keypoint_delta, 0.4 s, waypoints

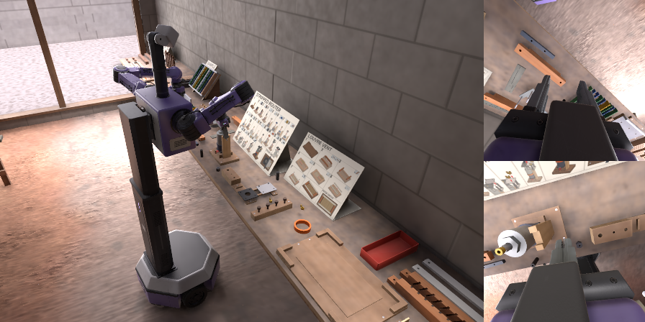R -102 930 1793, 20 98 9, 39 1 -92, 5. L -433 879 2168, 0 100 1, -86 0 52, 52. Base. Camera 1131, 0 52 85, 100 1 0

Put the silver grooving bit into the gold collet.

R450451590528491510526491520 L500500500500500500500500500 B500500500
